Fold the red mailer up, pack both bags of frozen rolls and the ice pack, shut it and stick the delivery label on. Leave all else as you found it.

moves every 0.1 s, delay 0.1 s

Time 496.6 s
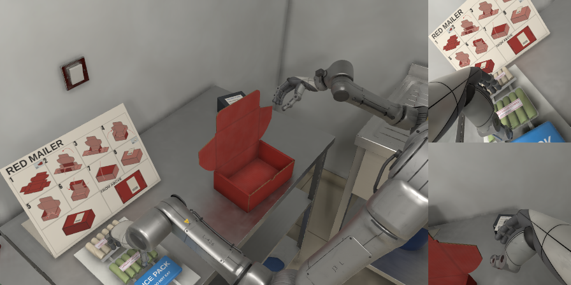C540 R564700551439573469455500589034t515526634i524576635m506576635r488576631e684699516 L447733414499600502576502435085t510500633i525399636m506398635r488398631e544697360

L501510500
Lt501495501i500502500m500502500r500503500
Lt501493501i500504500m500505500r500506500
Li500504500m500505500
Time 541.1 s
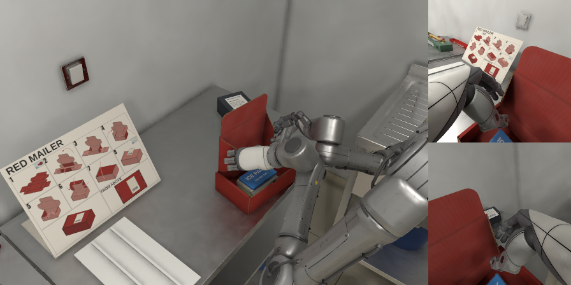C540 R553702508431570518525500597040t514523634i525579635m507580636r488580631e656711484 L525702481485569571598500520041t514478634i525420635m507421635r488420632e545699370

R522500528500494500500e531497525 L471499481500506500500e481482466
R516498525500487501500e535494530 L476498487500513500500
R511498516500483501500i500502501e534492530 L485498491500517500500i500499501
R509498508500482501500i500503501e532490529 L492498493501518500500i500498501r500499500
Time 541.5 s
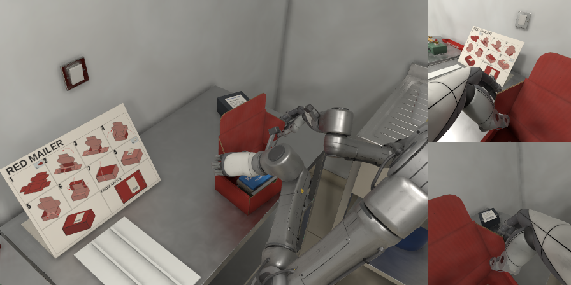C540 R560702517429569512516500599040t514522634i525577635m507580636r488580631e668710493 L515702475492569572599500510041t514478634i525422635m507420635r488420632e537691357

R508498505501482500500e530488530 L495498493500518500500
R507498506501482500500t500499500e528485531 L495497494500519500500t500501500m500499500
R506498509500482499500i500501500m500501500e527481533 L493497495499519501500i500499500
R506498511500482498500e525477536 L490498495498519501500
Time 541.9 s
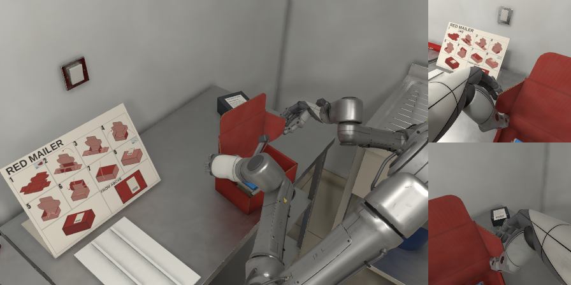C540 R563701519428569495493499600041t514522634i525579636m507580636r488581631e681705506 L512702472509569572599500487042t514478634i525420636m507420635r488419632e529680344

R507498513501482498500t500499500i500501500m500501500r500501500e523473538 L488498496498519501500t500501500i500499500m500499500r500499500
R507498514501482497500 L486497496497518501500
R506497516501482497500t500498500i500502500m500501500r500502500 L485497496497518502500t500502500i500498500m500499500r500498500
R504498517501482497500t500499500i500501500r500501500 L483497497497518502500t500501500i500499500r500499500
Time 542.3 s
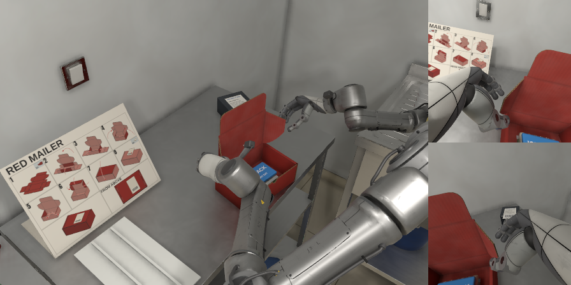C540 R566701524435572475463500593044t514521634i525581636m507581636r488581631e691694522 L508701470530572563590500457044t514479634i525419636m507419635r488419632e519664339

R501499522501481498500t500497500i500503500m500503500r500503500 L479498500498519501500t500503500i500497500m500498500r500497500
R498498527501482499500t500499500i500501500m500501500r500501500 L474498505498519501500t500501500i500499500m500499500r500499500
R491498535500486499500t499496500i500504500m500504500r500504500 L467498513499515501500t499504500i500496500m500496500r500496500
R484499539500490500500e485461532 L463498519500510500500
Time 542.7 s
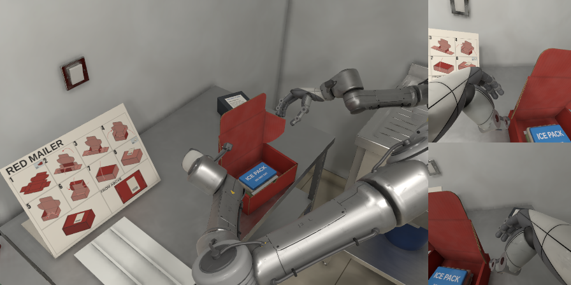C540 R566701532447574459439500579048t513519634i525583636m507583636r488584631e697677538 L499701470545574550575500434048t513481634i525417636m507417635r488416632e508643342

R487498529500494500500e486474521 L473497515500505501500
R496498513e493491508 L489496505
Re497500501 L501498498
hold
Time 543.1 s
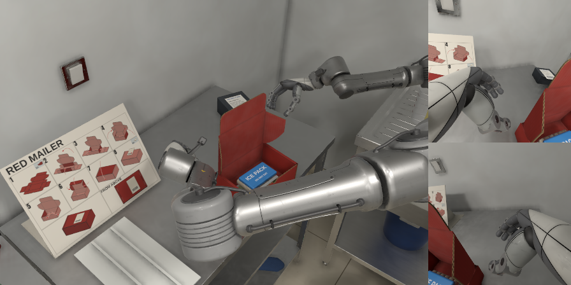C540 R561701544452574453431501572054t513516634i525586636m507586636r488587631e693666547 L488701476549574546568500427054t513484634i525414636m507414635r488413632e501628355

hold
R499501500
R498501501 L500501502
R498502501 L501501501
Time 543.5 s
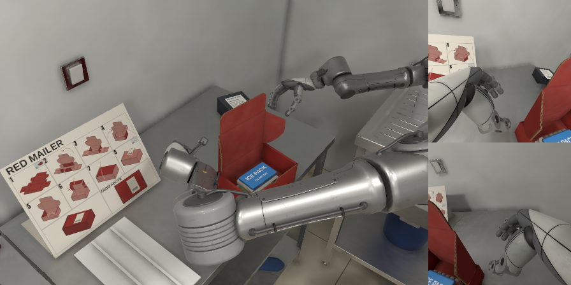C540 R561700543452575454431500573054t513516634i525586636m507586636r488587631e693666547 L489700475548575546568500427055t513484634i525414636m507414635r488413632e501628355

L502500500
hold
hold
L501499499
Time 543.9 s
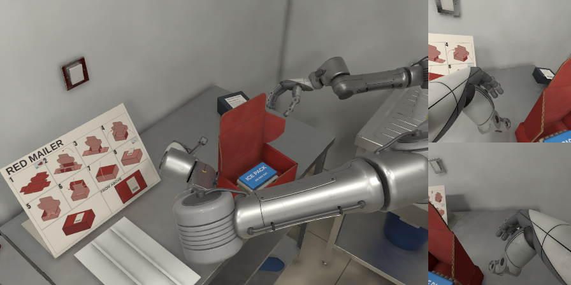C540 R561701544452575454431500573054t513516634i525586636m507586636r488587631e692666547 L488701476548575546568500427055t513484634i525414636m507414635r488413632e501628355

hold
R493500494 L506499507
R482499486500501500500 L514499518500501500500
R479499479 L521500520
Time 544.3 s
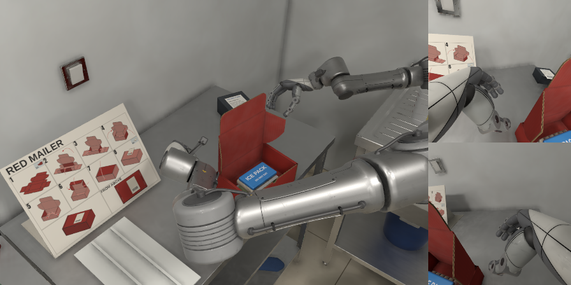C540 R560701543452575454431500573054t513516634i525586636m507586636r488587631e691667546 L489701477548575546568500427055t513484634i525414636m507414635r488413632e501629356

R484499475 L525500515
R491499473 L527500507
R496498473t500501500i500499500m500499500e490513493 L527498501t500499500i500501500r500501500
R497498476t500502500r500498500e490511494 L524498502t500498500r500503500e503512500
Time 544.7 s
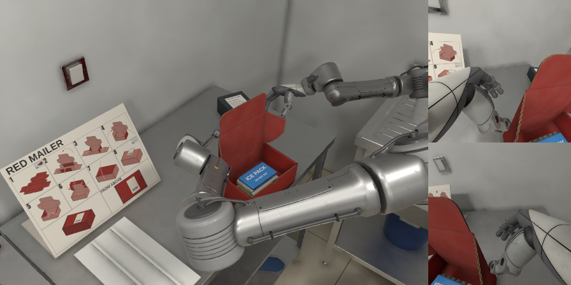C540 R552701535451575454432501573054t513516634i525586636m507586636r488587631e683675543 L497701484549575545568500426055t513484634i525414636m507414635r488413632e503639357

R494499481t500507499i500497499m500498499r500495500e488509494 L520499505t500493500i499504500m500502500r500505500
R492500487t501512498i500493499m500496499e488507495 L515500507t501487498i499507499m500504499
R494500492t501519497i499489499m500494499r500495500e491505497 L510500505t501480496i499511498m500507499r500504500
R496500493t501516497m500494499r500496500e492504498 L508500504t501483497i500510498m500507499r500504500
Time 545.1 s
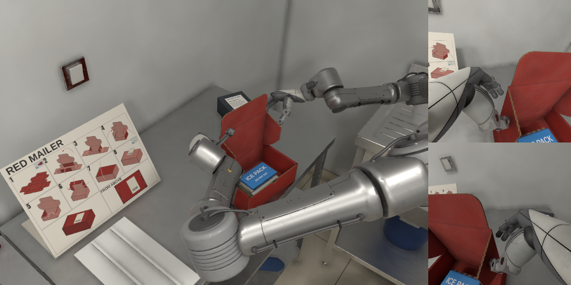C540 R550701525451575455432500573045t514522633i525582635m507584635r488582631e679679540 L507701485549575545568500427044t514478634i524418635m507416635r488418632e504644357

R496500493t501515497i499491499m500493499e493504498 L508499504t501485496i500509498m500507499r500505500
R497499495t500508499i500495499r500495500e494503498 L507499503t499493498i500506499m500503499
Rt499499501i501499500m500498501r500494500e496501499 Lt499497500i500505500m500503500r500505500
Rt499496502m500499501r500494500 Lt498502502i500503501r500505500
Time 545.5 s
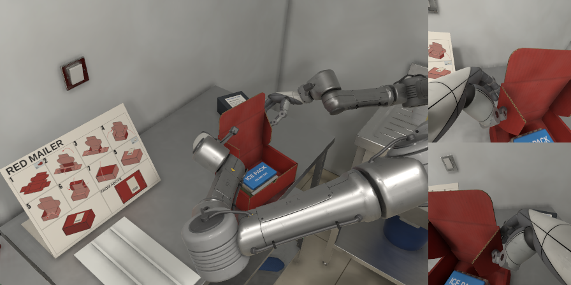C540 R548701523451575455432500573022t516536631i524573634m507576634r488578631e677680539 L509701487549575545568500427022t517463631i524426634m507424634r488423632e505646358

Rt499496502r500495500 Lt498504502i500501501m500501501
Rt498489502i500504501m500502501r500505500 Lt499504501i500501500m500501501r500504500
Ri500503501m500501500r500504500 Lr500503500
R498500497t499492501r500504500 Lt499502501r500503500
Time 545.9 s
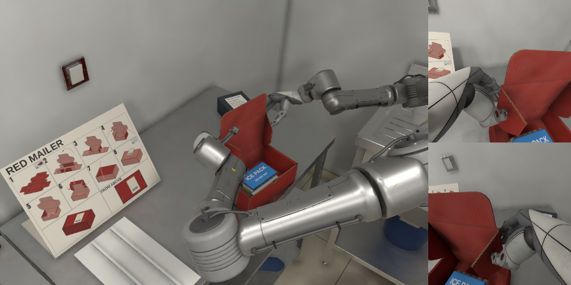C540 R548701523451575455432500573026t516532634i525573634m507575635r488571631e677680539 L509701487549575545568500427023t516465633i525427635m507425634r488428632e505646358

R496500494t500499500m500499500r500499500 Lt498507501i500496500m500497500r500491500
R494500493t500503499m500501500r500498500 Li500495501
R494499494t501511498i500496499m500499500r500496500 Lt499504501i500498501m500500501r500496500
R494499495t501510499r500496500 Lt499505500i500497500m500498500r500498500
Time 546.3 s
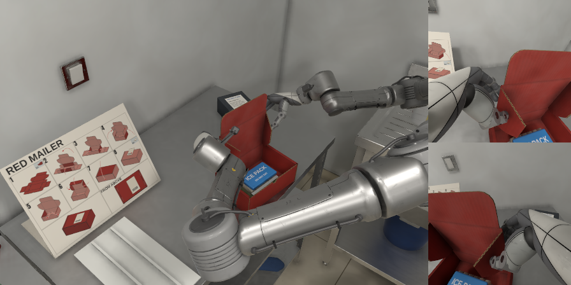C540 R547701522451575454432500573036t514524634i525576635m507576635r488575631e675681538 L509701487549575545568500426030t515471634i525426635m507425635r488425632e505646358

R495500496t500507499 Lt499505500m500498500
R496499498t500504499i500498500m500499500r500498500 Lt499505500
R497499498t500505499i500498500m500498500r500498500
R497499498t500506499i500497500
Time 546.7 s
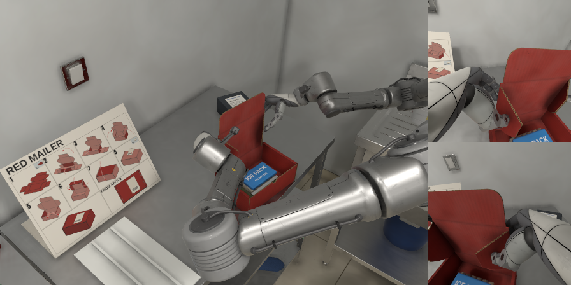C540 R544701520451575454432500573025t516532633i525572635m507575635r488571631e672682538 L509701487549575545568500426040t514478634i525422635m507422635r488421632e505646358

R497499498500501501500t500507498i499496499m500497499
R498499499499500502500t500507498i499495499m500497499r500498499
R499499499498500503500t500508498 Lt500499500
R501499500498500503500t500508498i500495499m500498500r500498499
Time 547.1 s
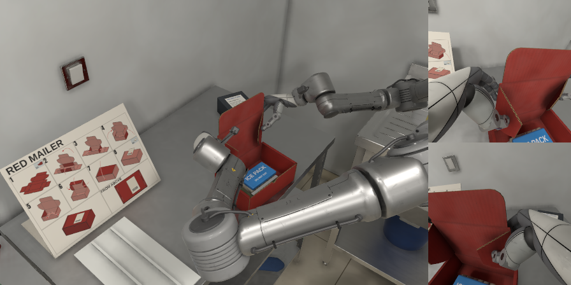C540 R542701520451574455432500574019t516535633i524570634m507572634r488570631e671683537 L509701487549575545568500426041t514479634i525422635m507422635r488421632e505646358

R501499500498500502500t500508498i500495499m500498500
R501500501498500502500t499508498i500493499m500497500
R501499501498500503500t499509497i500493498 L501499500t500498500
Rt499510497i499492498m500496499
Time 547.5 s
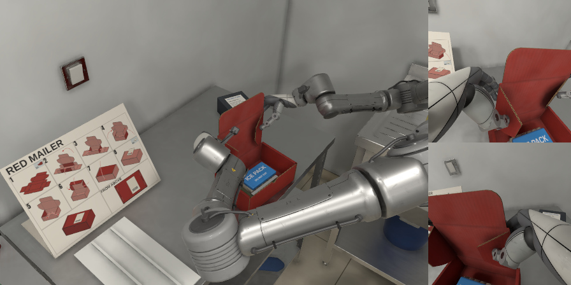C540 R542701520448571452432500573012t517540632i524568634m507569634r488569630e673684536 L509701487549575545568500426041t514479634i525422635m507422635r488421632e505646358

R502499499t499510497i499491497 Lm500501500r500502500
R505499495503500503500t498510497i499491497m499497499 L506501495503500502500t500497500
R509500490507500507500t498507498i500493498 L510503490506500505500t501491499i500503500m500502500
R512501486509500509500t498510496i499491497m500497499e515518480 L512504486507500507500t501485497i500507499m500504499
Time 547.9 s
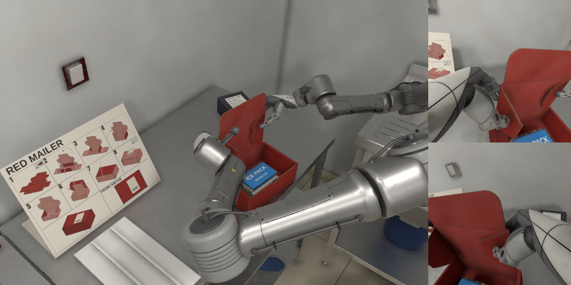C540 R542702520446569452432498573004t518544631i524564633m506565633r488568630e674686534 L510701487548574546568502426039t514478634i525422635m507423635r488423632e506647357

R513502485510500509500t498511496 L513505487508500507500t501484497i500509499m500505499
R512504487510500509500t498513495i499489497m500496499r500499500 L513507489508500507500t500497500i500502500m500501500r500505500
R511506488509500509500t498514494i499489496m500496499 L511509490508500507500i500502500m500501500r500507500
R510508488509500509500t498516494i499488496m500495499 L510510490508500507500t499504501i500501500
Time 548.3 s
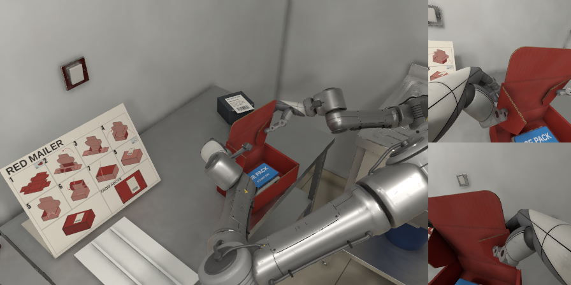C540 R547702515437568462434478572003t518545631i524563634m506564633r488568630e682694524 L514703482540574554566517427023t516466633i525426635m507426635r488424632e514661348

R510509488509500509500t498517493i498487495r500499500 L511510491509500506500m500502500r500504500
R509511489509500509500t498518492m500494498 L510511491508500506500
R509512489510500509500t498519491i498485494m499493497r500498500 L510513491508500507500t499502500
R508514490510500509500t498520491 L509514492508500507500
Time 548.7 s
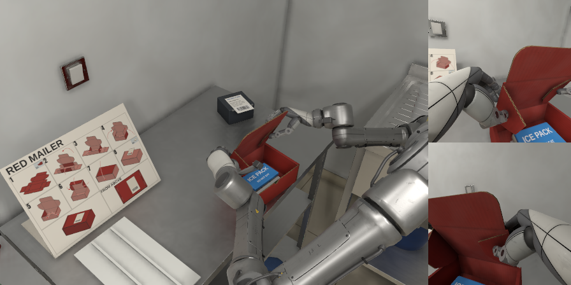C540 R551705511428563472438460568002t518545632i524563634m507564634r488567630e689702509 L518707478533571562564532430027t515469634i525426635m507426635r488431632e525674342

R507515491509500509500t498521490i498485494m499492497r500498500 L508514493508500507500i500501500m500501500
R506516492509500508500t498523489i498485494r500498500 L508515494508500507500
R505517492509500508500t498524489i498484494m500491497r500497499 L507515495508500506500
R503514495506500505500t498525488m500491496 L505511498505500504500
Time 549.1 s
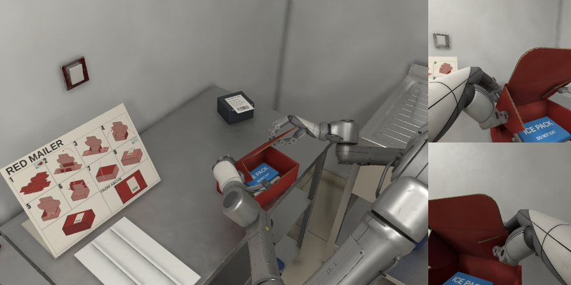C540 R554709507420556480445442560002t518544632i524562634m506564634r488566631e693709488 L520712475526566570559547435029t515471634i525426635m507426635r488431632e540687338

R500508498502500502500t498526487m500490496r500496499 L503505500
Rt498528486i497484493
R498504500t498529486
Rt498530485i497483493m499490496r500495499
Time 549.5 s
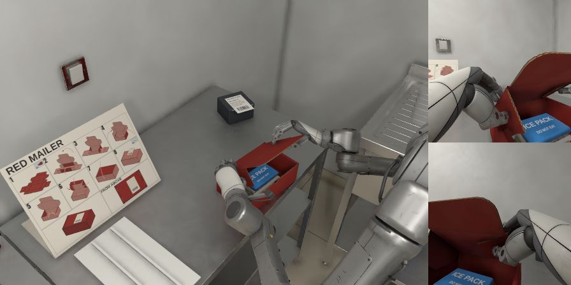C540 R556711506417553484448435556002t518544632i525561634m507564634r488566631e693711478 L521715474523564573558552437030t515472634i525427635m507426635r488431632e547692338

Rt499531484i498482492m499488495 L499500498t500500501i500499500
Rt499532483i498481492r500494498 L492496491t500502500i500498500m500499500r500496500
Rt499532483i497482492 L485491486i500498500m500498500r500493500
Rt498532483 L483484484498499500500t499506500i500494500m500494500r500489500
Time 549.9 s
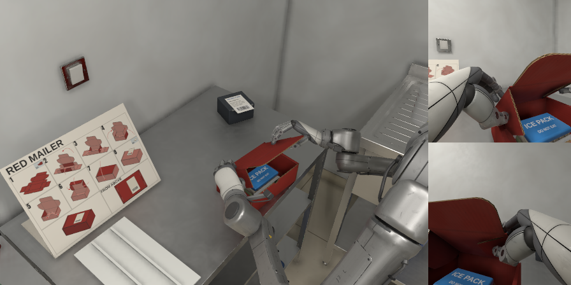C540 R556711506417553484448435556002t518544632i527560634m507563634r488566631e693711478 L520714472523564573558552437031t515473634i525426635m507426635r488430632e546691336

Rt498533483 L487475487495498500500t500502500i500498500m500498500r500495500
Rt498532483 L493463494491497501500t499504500i500496500m500496500r500495499
Rt498532483 L500454501488497502500t500502500i500499500m500498500
Rt498532483 L506450505485496501500t499505500i500495500m500495500r500495500e447439506
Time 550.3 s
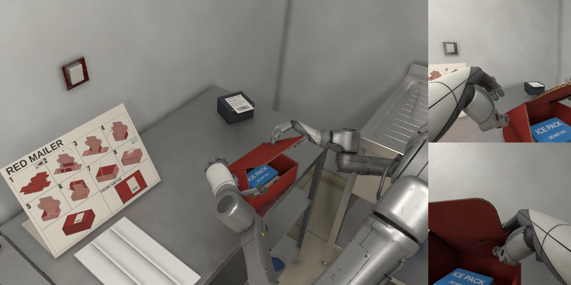C540 R555711506417553484448435556002t518544632i525561634m507563634r488566631e693711478 L514704467521569569559547435039t514477634i525421635m507422635r488421631e536679331

Rt498532483 L513453508484495501500t500502500i500498500m500498500r500498500e450441517
Rt498532483 L525465513484495502500t499504500i500496500m500496500r500496500
Rt497532483r501494498 L537476517484496502500t500502500i500499500m500499500r500498500
Rt497532483 L543485520484497502500t499505500i500496500m500496500r500495500
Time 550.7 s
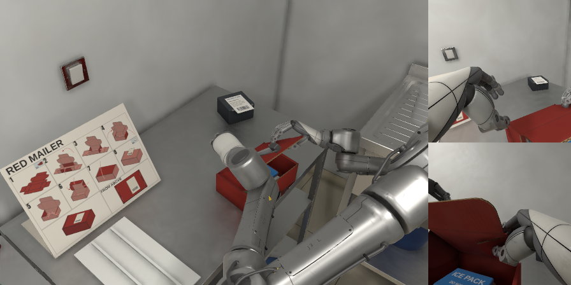C540 R555711506417553484448435556002t518544632i525560634m507563634r488566631e693711478 L519686470515583554563533430048t513481634i525417635m507417635r488417631e516658338

Rt497532483 L545492522485497501500t500502500i500498500m500499500r500499500e483502566
Rt497532483 L543500526488497501500t499504500i500495500m500496500r500496500e491509570
Rt497532483 L540507529490497501500t499505500i500494500m500494500r500495500e499513570
Rt497532483m499488494 L537511531492498501500e506515567
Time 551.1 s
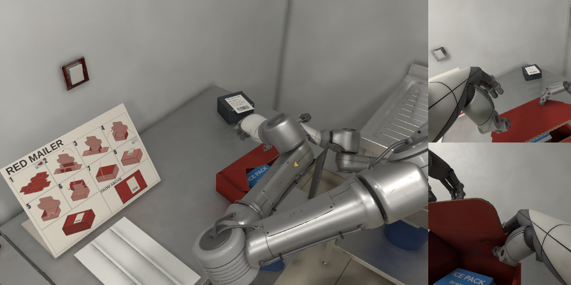C540 R555711506417553484448435556002t518544632i525560634m507563634r489565631e693711478 L538683479511593536567520428055t513485634i525414635m507414635r488413631e509658364

Rt497532483i496483492 L534514526494499502500e510516554
Rt497532483 L526517507499499503500
Rt496532483 L518520491503500504500
Rt496532483 L513524485506500505500
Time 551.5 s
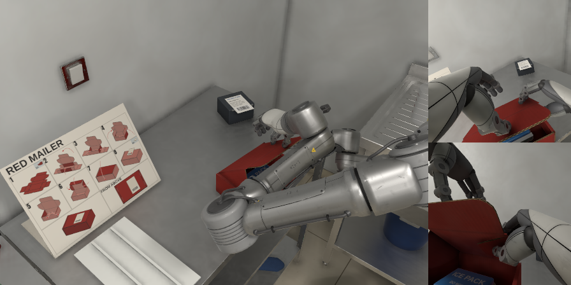C540 R555711506417553483448435556002t518543632i523561634m507563634r489566631e693711478 L551689488508595529568516429064t512488634i525409635m507409635r488409631e513666385

Rt496533483 L509526488508500507500
Rt496534482i499485494m499489495 L504526493510500509500t499505500e515522478
Rt497535481 L500524498512500511500t499505500e514519478
Rt496535481i499486494 L497521502514500513500t499505500e514516481
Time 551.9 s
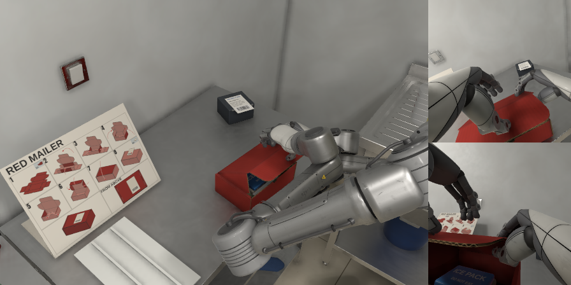C540 R555713506417553483448436556003t517541633i523559633m507562634r489566631e692711478 L555699484498592539566531431062t512487634i525409635m507409635r488409631e519676378

Rt496535482 L494518505513501512500
Rt496535482 L490515509510501510500
Rt496535482 L488512512506500506500
Rt496535482r500493497 L489508511497499499500t500499500
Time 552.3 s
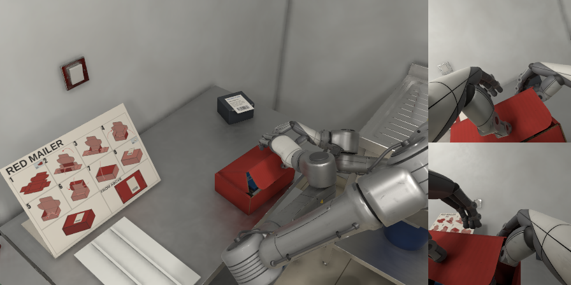C540 R555712506417553483448436556003t517542633i523559634m507562634r489566631e692711478 L553705487485583553559550437067t512492634i525409635m507409635r488409631e524681373

Rt495535482 L492506508489499493500t501497500e491490514
Rt495534482 L494505506486499490500t501495500e488486517
Rt495535482i499486494r499494498 L495505505486499490500t501495500e489486517
Rt495535482 L495505505485499490500t501494500e490486518
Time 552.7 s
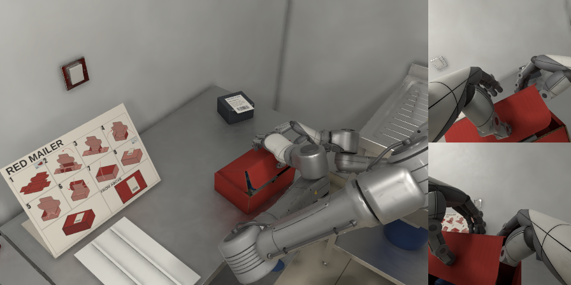C540 R555712506417553483448436556003t517542633i523559634m507562634r489565630e692711478 L549709491490589544563540433069t511494634i525409635m507409635r488409631e521678378

Rt495534482i499487494 L495505505485499490500t501493500e490485519
Rt495534482m499489494 L494505506485499490500t501493501
Rt494534482 L495505505487499491500t501492501
Rt494534481i498488494
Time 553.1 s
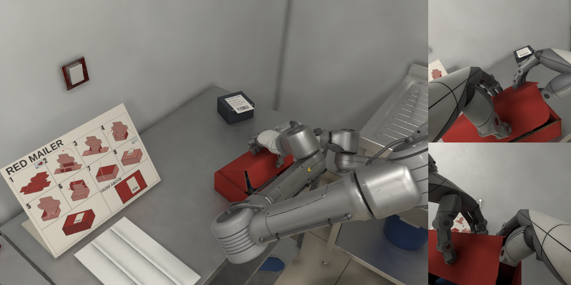C540 R555712506417553483448436556002t517542633i524559634m507562634r488565631e692711478 L548711492504597522568513428069t511493633i525409635m507409635r488409631e517672386

Rt494534482 Lt501494500
Rt494534482 L499500500500500500500t501491500i499504500m500502500r500503500
Rt494534482 Lt501491500i499505500m499503500r500505500
Rt494534482 L499501500t501491500
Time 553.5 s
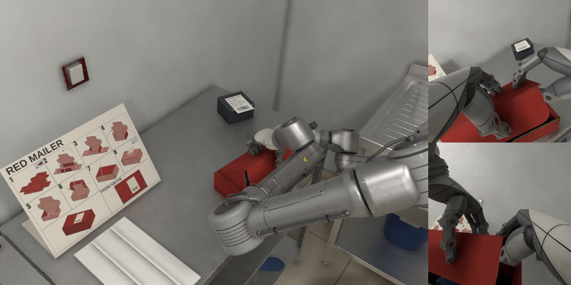C540 R555712506417553483448436556002t517542633i525559634m507563634r488565631e692711478 L547712493508598516568506427069t511494634i525410635m507407635r488409631e516670389

Rt494534482 Lt501491500r500501500
Rt495529486i498489496m499490495 Lt501490500m500502500
Rt497513495i499496498m500496498r500498499 L498501500t501490500
Rt500499500i501500500m501500500r500501500 L496502501501500500500t501491500
Ri500501500m500501500 L495502502t501491500
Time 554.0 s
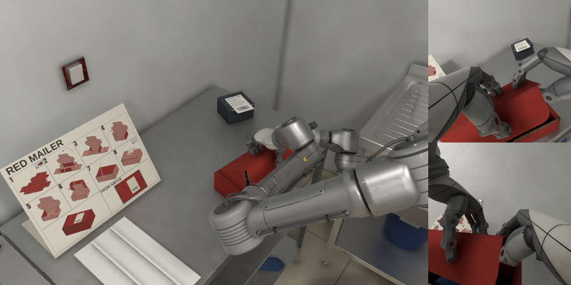C540 R555712506417553483448436556003t517542633i524560634m506563634r488565631e692711478 L547712493508598516568506427068t511494634i524413635m507408635r488410631e516670389

Rr500501500 L494502503501501500500t501490500r500501500
Rt500500499i500501500m499501500r500501500 L495502502t501490500
R502499500r500501500 Lt501490500
R510498507t499496500i500505500m500505500r500504500 Lt501491500i500499500m499500500
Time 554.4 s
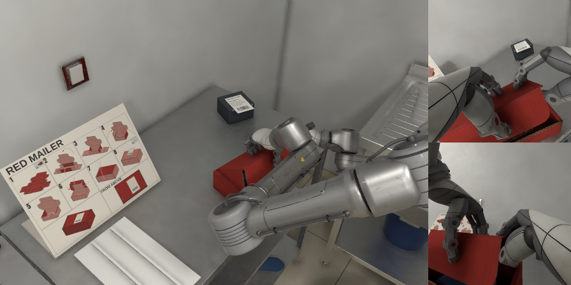C540 R555712506417553483448436556008t517539633i525562634m506565634r488567631e692711478 L546712494508598517567507426067t511495634i524413635m507409635r488411631e516670388

R520497516t499495500i500504500m500503500r500502500 Lt501492500
R526496522t499492501i500507501m500506501r500505500 Lt500495500i500498500m500501500
R527494524t498490501i500509501m500508501r500507500 Lt500496500r500501500
R526494523t499493501m500506501 L499502499501499501500t500497500i500498500m500501500
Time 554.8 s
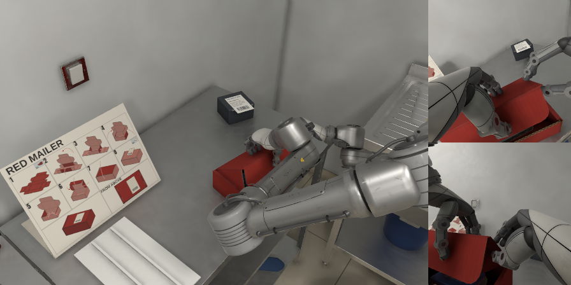C540 R560711511417553483448436557017t516534633i525566634m506568634r488570631e699708482 L545712494508598517567507426067t511493633i524412635m506408635r488410631e516670388

R525493523r500502500 L500503498502499502500
R525493523 L501504498502500502500
R525492522 L501504498503500502500t500495501i500501500
R517494514 L500503498t500493501
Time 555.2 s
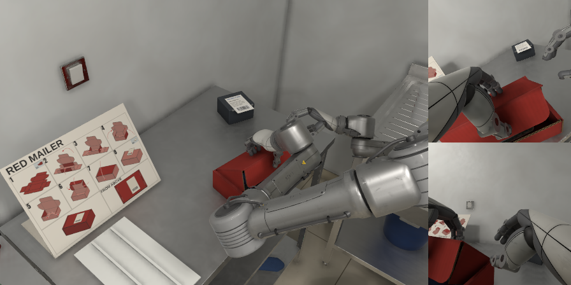C540 R571709521417553483448436557032t515526634i525574635m506575635r488576631e709703489 L546713494506598518567510427069t511494633i524410635m506408635r488410631e517671387

Lt500491501i500502500
R500499500 Lt500491500i500502500m500502500r500501500
Lt500492500
Lt500493500
